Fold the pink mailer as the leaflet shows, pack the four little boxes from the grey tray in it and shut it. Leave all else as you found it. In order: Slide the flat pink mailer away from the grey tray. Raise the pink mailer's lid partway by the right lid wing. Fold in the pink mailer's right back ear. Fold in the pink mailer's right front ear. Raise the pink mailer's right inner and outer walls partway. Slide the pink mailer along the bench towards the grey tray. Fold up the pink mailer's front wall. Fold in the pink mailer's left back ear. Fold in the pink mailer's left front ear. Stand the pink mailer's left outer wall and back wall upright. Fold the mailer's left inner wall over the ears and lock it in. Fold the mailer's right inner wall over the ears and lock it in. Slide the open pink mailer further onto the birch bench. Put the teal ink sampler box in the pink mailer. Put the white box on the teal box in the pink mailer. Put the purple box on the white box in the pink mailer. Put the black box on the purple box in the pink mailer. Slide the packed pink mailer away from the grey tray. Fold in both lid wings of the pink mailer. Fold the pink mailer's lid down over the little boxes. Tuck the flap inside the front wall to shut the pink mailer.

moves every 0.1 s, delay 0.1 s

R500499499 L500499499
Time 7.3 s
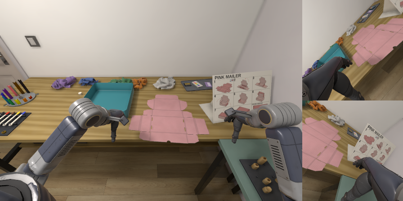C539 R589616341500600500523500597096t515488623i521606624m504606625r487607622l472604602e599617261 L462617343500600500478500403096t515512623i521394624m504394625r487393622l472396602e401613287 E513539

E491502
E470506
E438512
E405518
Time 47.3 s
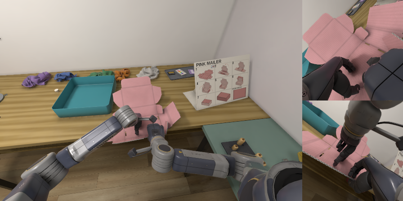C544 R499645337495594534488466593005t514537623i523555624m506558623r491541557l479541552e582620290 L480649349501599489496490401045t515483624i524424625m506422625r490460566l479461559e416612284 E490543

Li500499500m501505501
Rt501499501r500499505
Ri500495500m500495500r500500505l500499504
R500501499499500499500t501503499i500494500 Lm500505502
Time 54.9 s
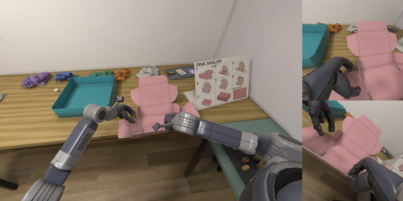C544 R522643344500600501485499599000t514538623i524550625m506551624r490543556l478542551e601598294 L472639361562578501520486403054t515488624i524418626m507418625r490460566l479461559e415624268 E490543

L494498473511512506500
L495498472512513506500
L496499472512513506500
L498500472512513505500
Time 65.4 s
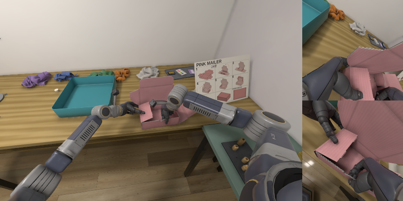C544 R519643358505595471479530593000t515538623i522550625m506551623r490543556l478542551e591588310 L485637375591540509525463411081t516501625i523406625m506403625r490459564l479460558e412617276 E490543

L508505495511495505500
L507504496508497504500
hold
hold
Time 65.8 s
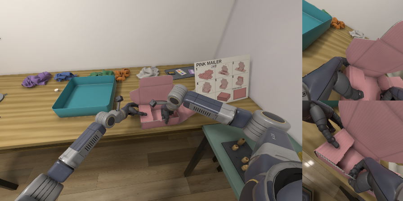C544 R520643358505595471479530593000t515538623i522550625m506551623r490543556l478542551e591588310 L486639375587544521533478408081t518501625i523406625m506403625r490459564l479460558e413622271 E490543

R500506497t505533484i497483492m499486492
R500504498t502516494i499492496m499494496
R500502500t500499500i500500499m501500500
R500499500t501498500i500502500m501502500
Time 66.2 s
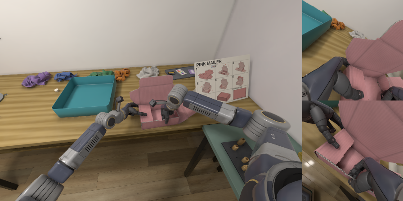C544 R519643358505595470479530593000t514537623i522551625m505550623r490543556l478542551e591588310 L486639375587544521533478408081t518501625i523406625m506403625r490459564l479460558e414622270 E490543

R500496500502500500500t501498499i500503500m501504500
R499493499505500501500t501498499i499504500m500505500 L504501497501499500500
R498492497510501503500t502492500i500513500m500512501r500498502l500499501
R497492496515501504500t502484501i501519501m500518502r500498506l501498504
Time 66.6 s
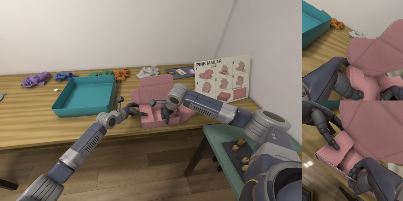C544 R519642358505596473479527594007t514532623i522554624m506554623r490543556l478542551e592588309 L486639374587544522534479408082t519502625i523406625m506404625r490459564l479460558e414622270 E490543

R497492496518501504500t503485501r500499505l501497504e513506486
R497492496518501505500t501491501r500500503l500499504
R497494496517501506500t500501500m500503500r500500502l500500503
R496495496517500506500t499505500r500500502l500500503
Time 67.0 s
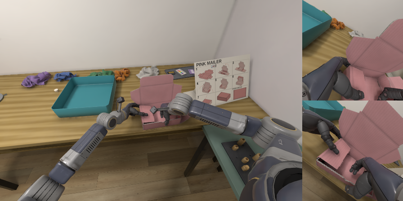C544 R517639358498600497479502598042t516515624i523572625m506572625r490541561l478540555e597591303 L487639374587544522534479408082t519502625i523406625m506404625r490459564l479460558e414623270 E490543

R494496496516500507500r500500502
R490496496515500508500r500500502e502520482
R479497493512500509500r500500502l501500501e494522489
R468498491509499509500r500500502
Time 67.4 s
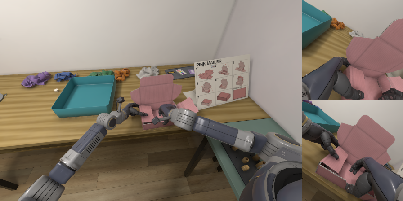C544 R514636358487597521481476595038t515520624i523573625m506573625r490541564l478540558e600599294 L487639374587544522534479408082t519502625i523406625m506404625r490459564l479460558e414623270 E490543

R468500493505498507500
R476502496502498504500l500500501
R487506501500499502500 L500500498500502499500
R494510505498500500500t502503500 L499500498498504498500
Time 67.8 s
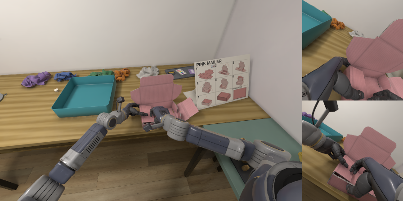C544 R503636355477593529482467593039t514519624i523573625m506573625r490541565l479540559e594608293 L487639374587544522534479408082t519502625i523406625m506404625r490459564l479460558e414622270 E490543

R497511506495500499500t503504500 L496499499495508497500
R496512505493500498500t503503500i500499500 L494498500493512495500t497499500e488481515
R495512505491501498500t502509499i500496499m500497499r500500499l500500499 L493498501493515493500i500501500
R495512504488501497500t502516498i500493499m500493499r500500497l500500497e491489518 L493498501493516493500t500502500i500499500m500502500r500500502l500500502
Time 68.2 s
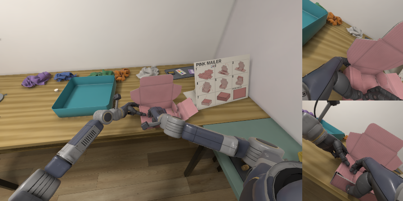C544 R499640357477595523481473594040t514518624i523572625m506573625r490541566l479539560e591607297 L485638375591541509522471407081t515500625i523406625m507403625r490459564l479460558e410617274 E490543

R496509503488500497500t503520496i499492498m500492498l501500497e492487518 L494498500496517494500
R497506502490500498500t503515498i500494499m500495499r500500497e494491513 L495499500498517496500m499503501
R498504502492500499500t502508499i500497500m500499500r500500497l501501498e495493510 L495501500501518497500m499506501
R499502502493500500500t501503500i501501501m500502501l500500498 L496502500504518498500m499508501
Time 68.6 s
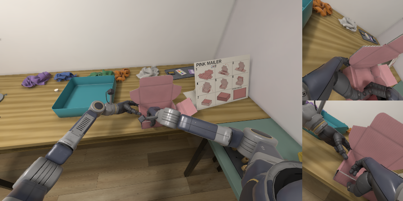C544 R498642357480598507481489598024t515527623i523565624m506565623r491540562l479540557e588603303 L482638375593533485497465407086t515502625i524403625m507399624r490459566l479461560e413612282 E490543

R499502502493500500500t501500500i500502501m500504501r499500497l500500498 L498502498507515499500i500502501m499508501
R499502502494500500500t501499501i501504501l500500498 L500503496510511500500i500503501m499508501
R499502501495500500500t501499501m500503501r500501499 L502504495513506502500m500509501
R499501500496500500500t501499501i501505501 L502505494516501503500
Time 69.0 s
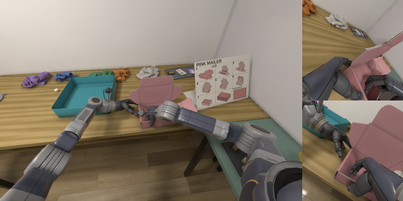C544 R497642357480598498481498598027t514524623i523565624m506568624r490540560l479540554e587600306 L479638375589533470479473406085t515502625i524402625m506401625r490459566l479461560e418608289 E490543

R499501499496500500500r500501502l500500501 L502506493517499503500i500503501
R500501500497500499500t500501500m500501500r500500503l500500502 L502506493516498503500i500503500m500506500
R500501500498500499500l500500503 L502504495510499502500
Rt500501500i500504501m500501500r500500502 Li500504500
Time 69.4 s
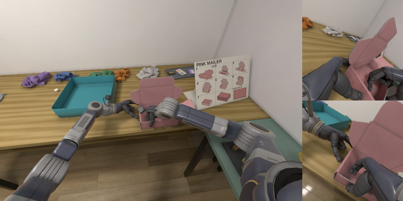C544 R497642357480598492481504598034t515520625i523566625m506570625r490541561l478540555e586599307 L480641374587544480479497402082t515502625i524403626m506406626r490459566l479461560e417614282 E490543

Rr500500502l501499502 L501501497m501504500
Lm501503500
L501501497500500500500
R499501499498500500500r500499501l500500501 L502501496503498500500m500502501
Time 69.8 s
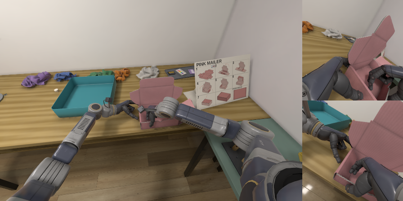C544 R497642357481598491481505598036t515519625i523567625m506571625r490541563l479539557e586599307 L480641374587545482479500402082t515502625i524404625m507407625r490459566l479461560e417615281 E490543

R496502499495501500500 L502502496505496500500m500501501e498509489
R491505500491502499500 L502503496505496499500m500501500e499508490
R487507499487503499500 L502502497503497499500
R487509499487502499500 L502502497502499500500m500500499
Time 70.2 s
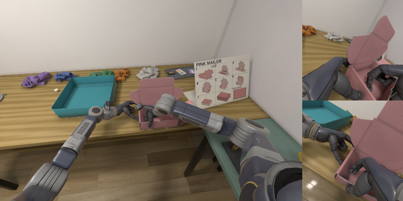C544 R495643357481597484483512598037t514518625i523568625m506571625r490540564l479539558e583598310 L480642374588545489484506401082t515502625i524404625m506407626r490459566l479461560e416618278 E490543

R489509498490501499500 Lt500499500
R491505497495500499500 L502501497501499500500m500499500
R490503496497499499500 L504502497501497500500i501503501m500498500
R489501496498499500500 L506503496501496500500t500496500
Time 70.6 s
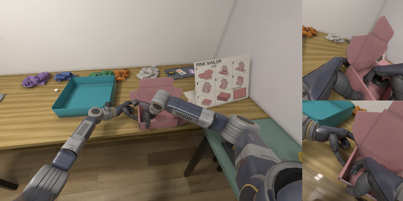C544 R492646357482594472486526595038t513517625i522567625m506571625r490540564l479539558e577598313 L480642374589546491486509401084t514505624i523405625m506406625r490459566l479461560e416619277 E490543

R488498496 L507503495501496499500
R487495496e493494506 L509503495501496499500t502493501
R488493496 Lt502493501
R492494497 Lt502492501
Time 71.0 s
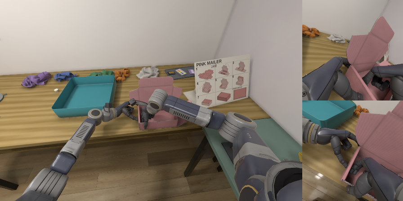C544 R489645356482594470486527595037t512517625i521568625m506571625r490540564l479539558e575597315 L480642374589545494489509401085t514506623i524405626m506405625r490459566l479461560e416620275 E490543

Lt502492501i500503500
Rr500500501 Lt502492501
L506502497t502491501
R496497498 Lt502493502i500502500m500498500
